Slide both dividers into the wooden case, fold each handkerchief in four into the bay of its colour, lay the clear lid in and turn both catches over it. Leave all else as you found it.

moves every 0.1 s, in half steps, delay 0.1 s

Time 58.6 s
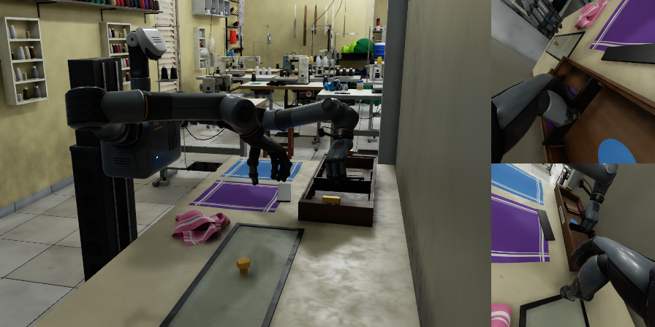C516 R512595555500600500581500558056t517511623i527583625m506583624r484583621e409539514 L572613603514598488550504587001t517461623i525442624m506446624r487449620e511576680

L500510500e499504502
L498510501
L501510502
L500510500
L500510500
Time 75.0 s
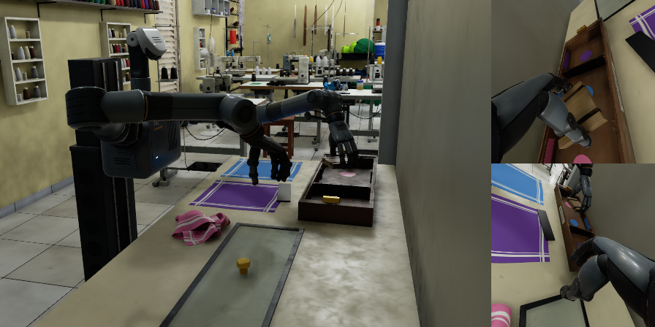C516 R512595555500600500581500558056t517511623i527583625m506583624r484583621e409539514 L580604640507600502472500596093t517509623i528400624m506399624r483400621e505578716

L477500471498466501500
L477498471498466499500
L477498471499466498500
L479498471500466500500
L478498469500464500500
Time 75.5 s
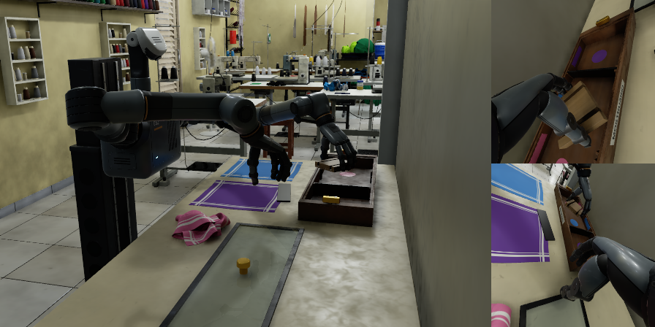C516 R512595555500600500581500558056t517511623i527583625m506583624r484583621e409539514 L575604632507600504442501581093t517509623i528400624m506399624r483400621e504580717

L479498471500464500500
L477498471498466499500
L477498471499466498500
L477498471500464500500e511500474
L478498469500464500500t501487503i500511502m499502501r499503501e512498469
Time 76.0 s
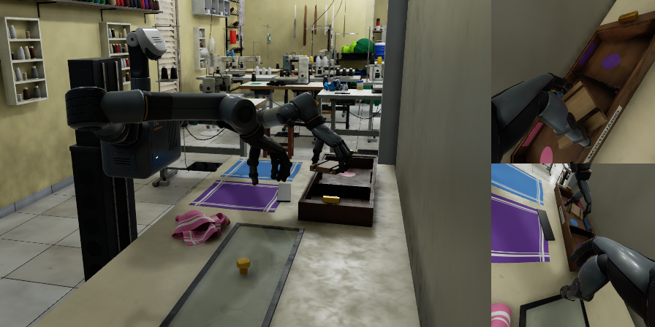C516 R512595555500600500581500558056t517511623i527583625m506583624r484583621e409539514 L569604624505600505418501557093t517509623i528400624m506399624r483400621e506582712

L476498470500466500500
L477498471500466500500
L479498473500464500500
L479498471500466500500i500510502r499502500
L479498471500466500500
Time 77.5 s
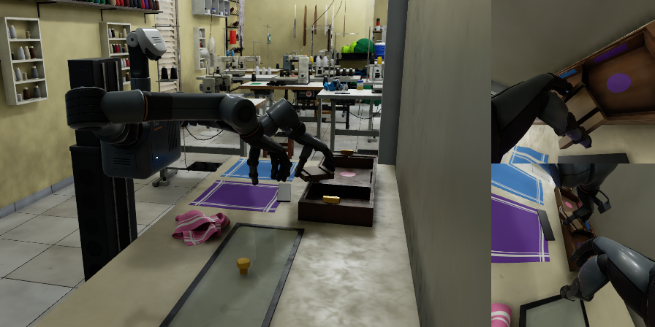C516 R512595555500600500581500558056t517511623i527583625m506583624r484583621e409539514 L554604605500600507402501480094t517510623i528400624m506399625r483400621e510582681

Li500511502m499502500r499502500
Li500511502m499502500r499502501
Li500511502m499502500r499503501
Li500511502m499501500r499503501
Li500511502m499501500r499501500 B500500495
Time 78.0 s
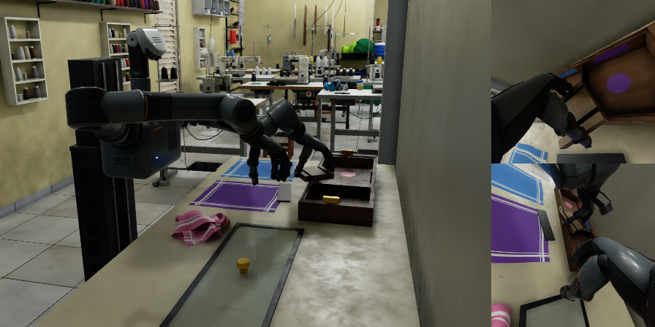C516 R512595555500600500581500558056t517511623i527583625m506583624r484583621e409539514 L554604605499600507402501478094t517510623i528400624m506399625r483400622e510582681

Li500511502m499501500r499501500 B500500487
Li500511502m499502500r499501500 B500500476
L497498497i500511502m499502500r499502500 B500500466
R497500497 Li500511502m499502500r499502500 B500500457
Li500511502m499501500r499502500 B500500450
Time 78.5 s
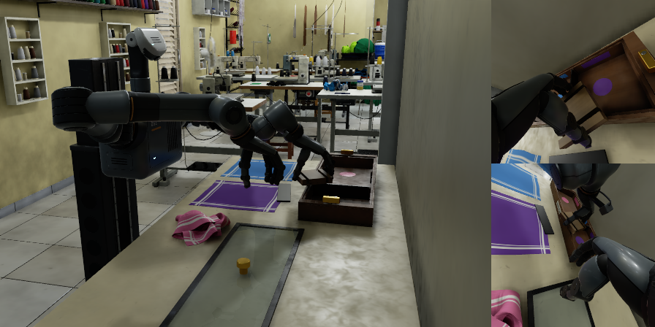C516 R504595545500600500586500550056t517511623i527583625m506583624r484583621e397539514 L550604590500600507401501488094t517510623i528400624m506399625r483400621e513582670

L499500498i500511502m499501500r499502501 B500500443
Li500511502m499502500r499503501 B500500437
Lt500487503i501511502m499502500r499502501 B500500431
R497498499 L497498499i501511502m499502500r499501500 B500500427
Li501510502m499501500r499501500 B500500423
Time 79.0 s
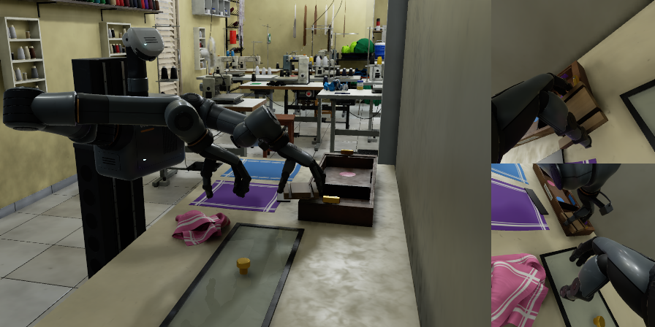C516 R477595523500600500596500528056t517511623i527583625m506583624r484583621e366539519 L533604556502600507401501512094t517510623i528400624m506400625r483400622e517582643

Li501510501m499501500r499501500 B500500420
Li501510501m499501500r499502500 B500500419
Li501510501m499502500r499502500 B500500419
L500498500i501510502m499502500r499502500 B500500419
Li501510502m499502500r499503501 B500500422
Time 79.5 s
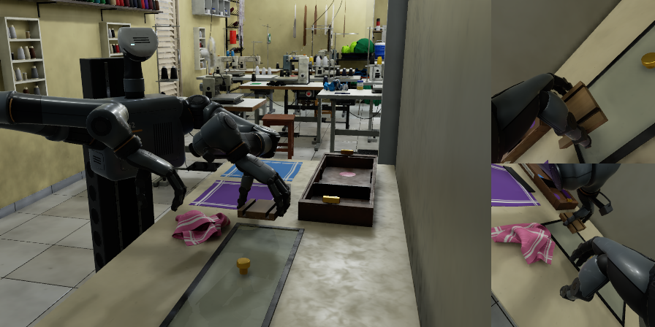C516 R434595505500600500600500495056t517511623i527583625m506583624r484583621e331539536 L498604518504600506410501544094t517510623i528400624m506399624r483400621e512582608

Lt501487503i501510502m499502500r499503501 B500500425
Li501511502m499502500r499503501 B500500430
Li501511502m499502501r499502500 B500500435
Li501510502m499502501r499501500 B500500441
L501498503i501510502m499502500r498501500 B500500449
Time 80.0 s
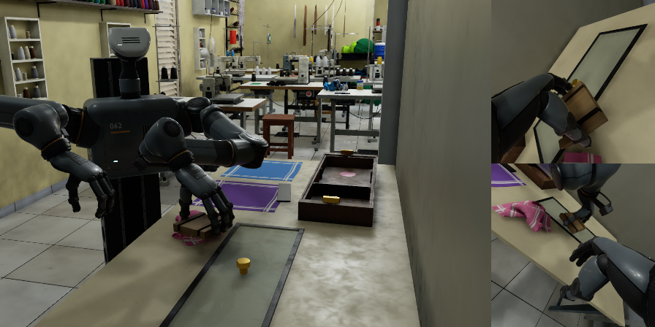C516 R399595502500600500595500470056t517511623i527583625m506583624r484583621e306539558 L464604498506600505424501565094t517510623i528400624m506399625r483400622e500582581

R502500501 Li501511502m499502500r499502500 B500500457
Li501511502m499502500r499502500 B500500465
L504500501i501511502m499502500r499502500 B500500474
R502500501 Li501511502m499502500r499503501 B500500483
R504500501 L504498501i501511502m499502500r499503501 B500500493
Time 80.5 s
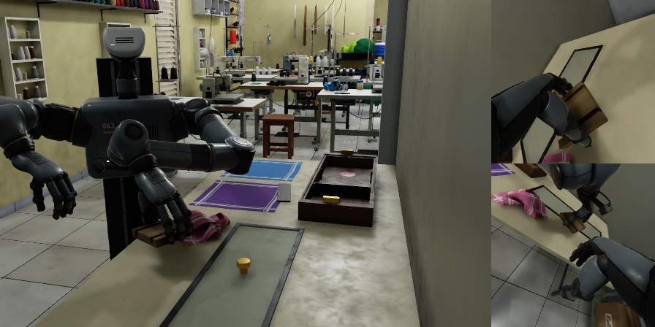C516 R385595503500600500592500460056t517511623i527583625m506583624r484583621e297539570 L449604493506600504431501573093t517510623i528400624m506400625r483400621e492582570

Li501510502m499501500r499503501
Li501510502m499501500r498502500
Li501511502m499502500r498501500
Li501511502m499502500r498501500
Li501511502m499502500r499502500
Li501511502m499502501r499502501
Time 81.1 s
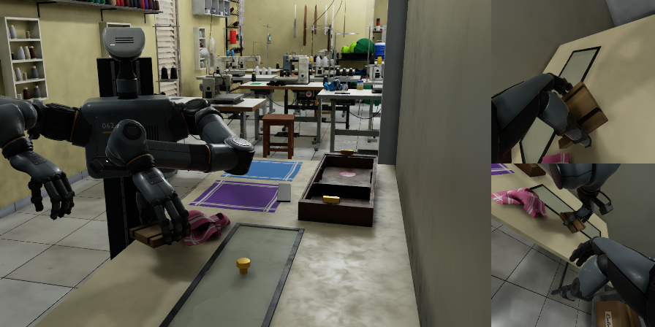C516 R385595503500600500592500460056t517511623i527583625m506583624r484583621e297539570 L449604493506600504431501573094t517510623i528400624m506399625r483400621e492582570

Li501511502m499502501r499503501
Li501511502m499502500r499502501
Li501511502m499502500r498501500
Li501511502m499501500r498501500
L500504500500494500500i501511502m499501500r498501500
L498510500500486500500i501511502m499502500r498502500
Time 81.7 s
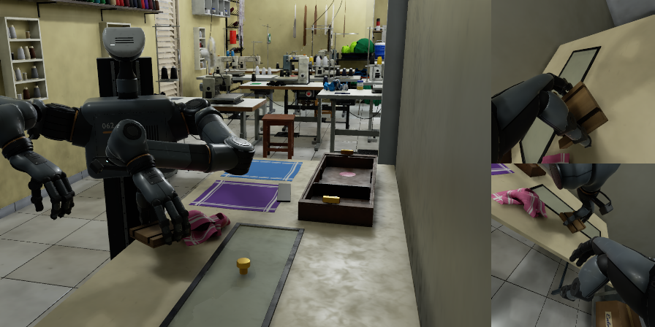C516 R385595503500600500592500460056t517511623i527583625m506583624r484583621e297539570 L449605493506600504429501570094t517510623i528400624m506399625r483400622e492582569

L496514499500482500500i501511502m499502500r498502500
L497514497500480500500i501511502m499502500r498502500
L499516498498480500500i501511502m499502500r498502500e485496492
L498516500498478500500i501511502m499502500r498502500e492482492
L498518500500478500500i501511502m499502500r499502501e492480492
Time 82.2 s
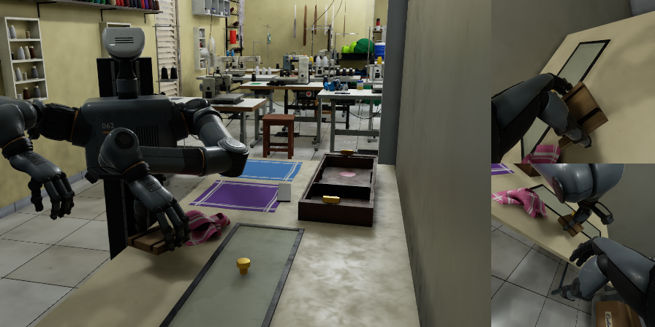C516 R385595503500600500592500460056t517511623i527583625m506583624r484583621e297539570 L448609492505600505417501555093t517510623i528400624m506400625r483400621e487582567

L499520498500480500500i501511502m499501500r499503501e490482491
L497526497500484500500i501511502m499501500r499503501e493484494
L498530500500488500500i501511502m499502500r498501500e497484495
L500532500500492500500i501511502m499502500r498501500e500488498
L502534500i501511502m499502500r498501500e504488499
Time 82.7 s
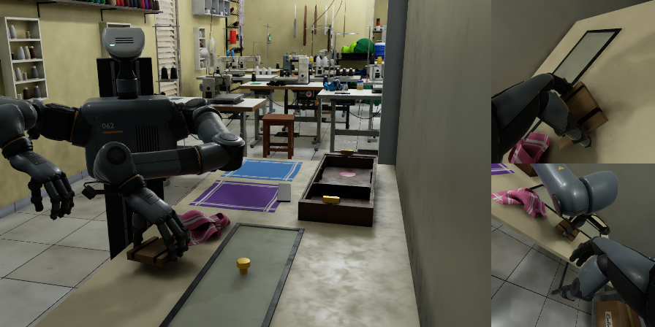C516 R385595503500600500592500460056t517511623i527583625m506583624r484583621e297539570 L448617492504600506411501545094t517510623i528400624m506399625r483400622e486578566

L502524500i501511502m499502501r498502500e506492501
Li501511502m499502501r498502500e504496501
Li501511502m499502500r498502500
Li502511502m499502500r498502501
Li502510502m499502500r499503501
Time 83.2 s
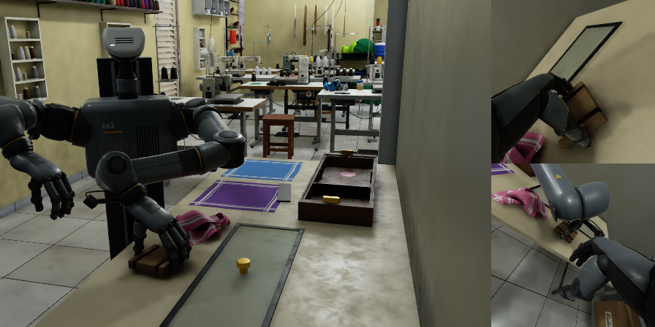C516 R385595503500600500592500460056t517511623i527583625m506583624r484583621e297539570 L448620492504600506411501545093t517510623i528400624m506400625r483400621e486576566

L500502500i502510502m499502500r498502501
L500508500i502511502m499502500r498501500e502494500
L500510500t500487503i502511502m499502500r498501500e502486499
L500508500i502511502m499502500r498501500e502486499
L500508500i502511502m499502500r498502500
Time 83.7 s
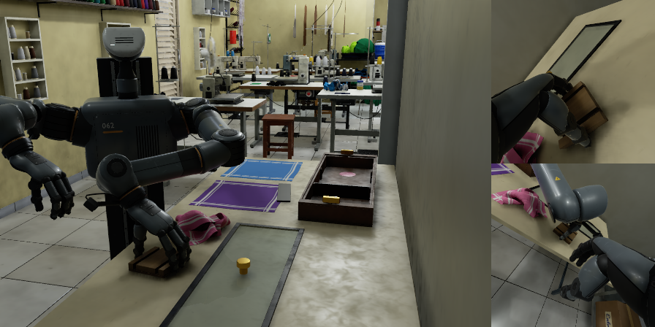C516 R385595503500600500592500460056t517511623i527583625m506583624r484583621e297539570 L448622491504600506411501545094t517510623i528400624m506399625r483400622e487574566

L500510500i502511502m499502500r498502500
L500500500t501487503i502510501m499502500r498502500
Li502510501m499501500r498503501
Li502510501m499501500r498503501
Li502510502m499502500r498503501
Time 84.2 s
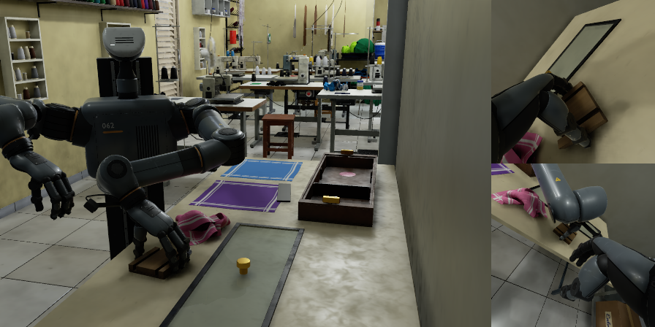C516 R385595503500600500592500460056t517511623i527583625m506583624r484583621e297539570 L448622491504600506411501545094t516510623i528401624m506399625r483400622e487574565

Lt502487503i502510502m499502500r498502500
Li502510502m499502500r498502500
Lt501488503i502510502m499502501r498502500
L501500502t500494501i501505501m499501500r499501500
Lt499500500i500499500m500500499r500500501
Lt500501500m500499500r500499500
Lt500501500i500498500m500498500r500498500
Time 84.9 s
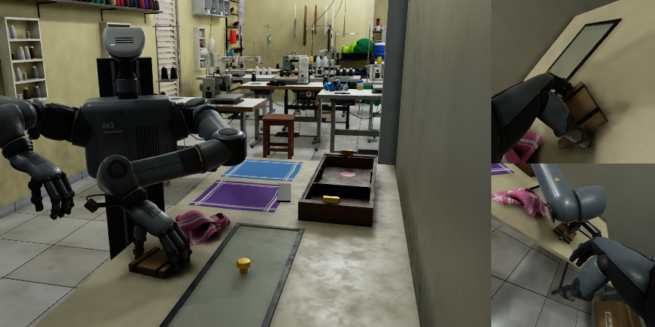C516 R385595503500600500592500460056t517511623i527583625m506583624r484583621e297539570 L448622492504600506411501545096t516512622i529399624m506399624r483399622e487574566

Lt500501500i500498500m500497501r500497500
Lt500502499i500497500m500496500r500496500
Li501495499m500496500r500497500
Lr500497500
Lt501500500i500499500m500498500
Lr500499499
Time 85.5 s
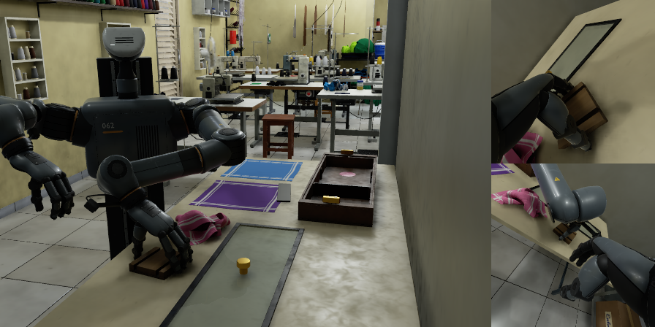C516 R385595503500600500592500460056t517511623i527583625m506583624r484583621e297539570 L448622492504600506411501545096t517514621i529392623m506393625r482393622e487574566

hold
hold
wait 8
L500486500e500488498
L500466500e505462497
L500450500e505452497
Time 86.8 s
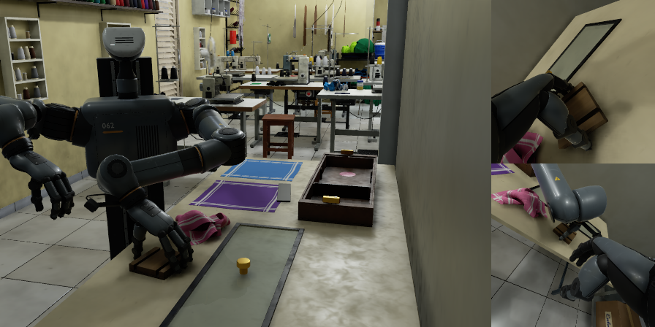C516 R385595503500600500592500460056t517511623i527583625m506583624r484583621e297539570 L448620492504600506411501545096t517514621i529394624m506393625r482393621e487571565

L500444500e504446499
R504500501500502500500 L506436501500504500500e510434502
R508500500500504500500t500501500i500499500m500499500r500499500 L515426508500510500500t500497501i500501500m500501500r500501500e520414511
R516502502500508500500 L525434515500518502500t500486502i499506501m500506500r501507500e539422524
R522506503500512500500 L534460521501526502500t500481502i499511501m500512500r501512500e557462535
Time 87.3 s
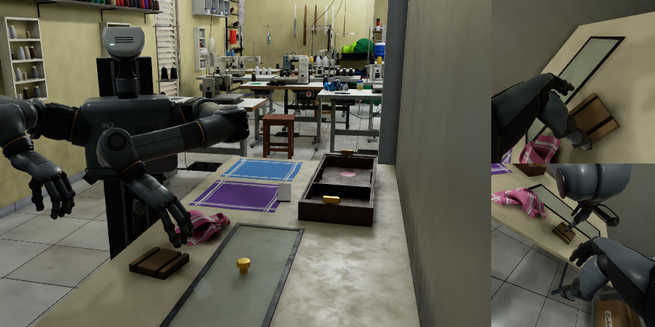C516 R387595503500600500591500458055t517511623i527582625m506583624r484583621e297539569 L449603493504600505413501550096t517512622i529397624m506393625r482394621e493552568

R529504501498514500500 L539476524501534502500t500484501i499510500m500511500r501513500e566480541
R532506502500516500500 L543486525501536502500t500487500m500511500r501512500
R532506504500516500500 L543488525501536502500t500487500i499507499m500512500r501513500
R530506503498516500500 L541488525501536502500t500485500i499509499m500512500r501512500
R529506501498516500500 L539488526501536502500t500487500i499510500m500512500r501512500
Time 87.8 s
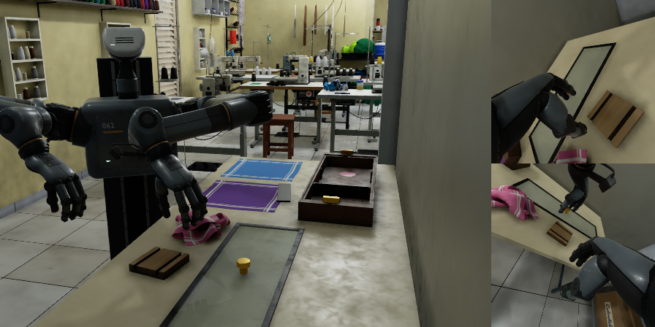C516 R395597504500600500584500446054t517511623i527582625m506582624r484582621e300540565 L461597499504600504434500575058t517487624i527412625m506412625r484415621e510549581

R529504501500516500500 L539488526501534502500i499511500m500512500r501512500
R530504503500514500500 L541488525500534502500t500499500i499512500m500512500r500505500
R530504503500514500500 L541488525500536502500t500499500i500505500m500506500r500505500
R528506503500516500500 L541488525501536502500i499506500m500504500r500503500
R529506501498516500500 L541486525501534502500t500498499i500502499m500501499
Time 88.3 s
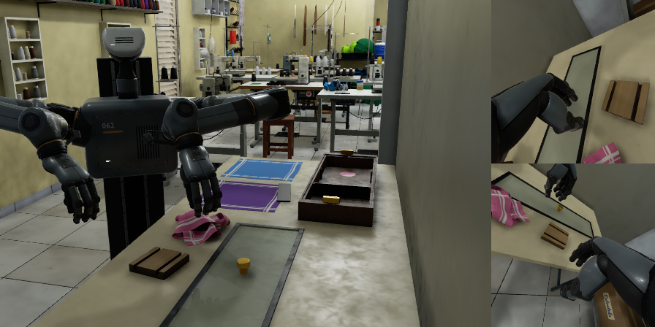C516 R403598504500600500575500434054t517511623i527582625m506582624r484582621e304540559 L472594506504600502463499593034t517478624i526427625m506428625r485427621e523548598

R529506501498514500500 L541488525500534502500t500493499i500505499m500503499
R529504501500514500500 L541488525500534502500t500499500i500502500m500501500
R529504501500516500500 L541488525501536502500t500496499i500503500m500502500
R531504502500516498500 L541488525501536502500t499503501i500499501m500500501
R528506503500514498500 L541488525501534502500i500499500
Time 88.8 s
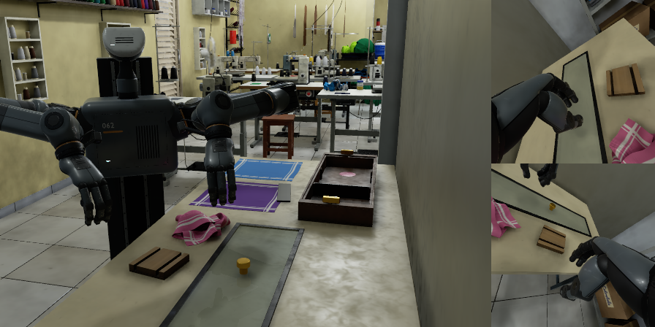C516 R411599505500600500565500424054t517511623i527582625m506582624r484582621e310541553 L483590513503600501496499600025t517473623i525432624m506431624r485429621e530546616

R528506503498514500500 L541488525501534502500m500499500
R528506503498516500500e530496479 L542486523500536502500t500501500
R530504503500516500500 L544486523500536502500
R531504502500514500500 L543488525501536502500
R529506501500514500500 L541488525501536502500
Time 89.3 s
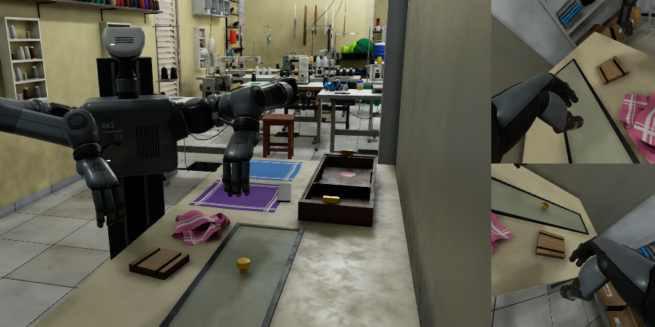C516 R419601505500600500553500415054t517511623i527582625m506582624r484582621e318541547 L494587520501600500529500596030t517476624i526430624m506430624r485429621e531544628

R527506501500514500500 L540488522500534502500
R526504503500514500500 L538488522500532500500
R520502503498510500500 L529490518500524500500
R514502501498506500500 L518494511500516502500
R508502500500504500500 L511496507500510500500
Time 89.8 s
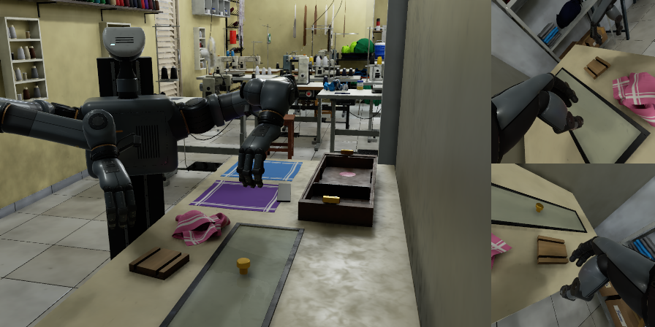C516 R426602506500600499543500410054t517511623i527582625m506582624r484582621e325542543 L503584525500600499554501584030t517476624i526430624m506430624r485429621e531543632

R506502500500504500500 L509496506500508500500
L507498506502506500500
hold
hold
hold
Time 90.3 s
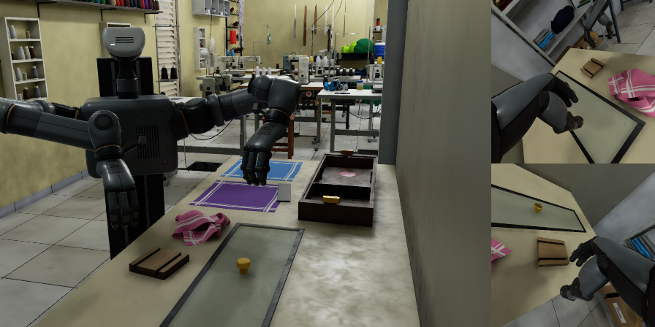C516 R427603506500600500541500409054t517511623i527582625m506582624r484582621e327542542 L505583527500600500559500581030t517476624i526430624m506430624r485429621e531543632

B500500503
B500500509
B500500519
R503500503 B500500530
L503500503 B500500540
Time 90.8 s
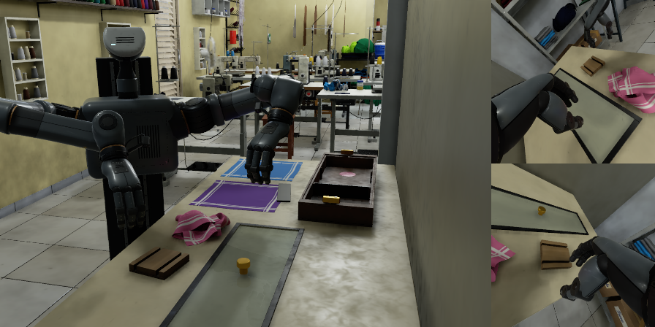C516 R433603507500600500546500411054t517511623i527582625m506582624r484582621e332542539 L510583532500600500555500584030t517476624i526430624m506430624r485429621e531543639

B500500548
R502498501 B500500554
B500500560
L500498500 B500500566
B500500572
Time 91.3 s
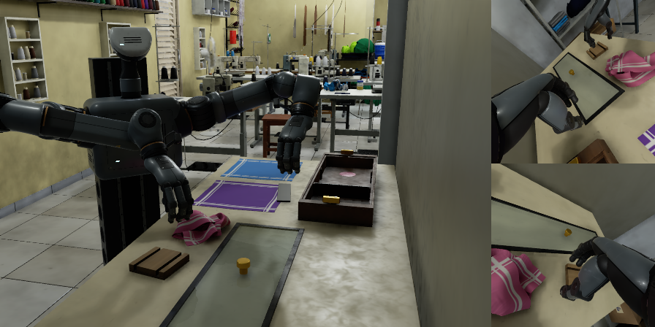C516 R461603517500600500564500423054t517511623i527582625m506582624r484582621e355542526 L531583557500600500536500593030t517476624i526430624m506430624r485429621e529543666

L501500503 B500500575
L501500503 B500500578
B500500581
R502500501 B500500582
B500500581
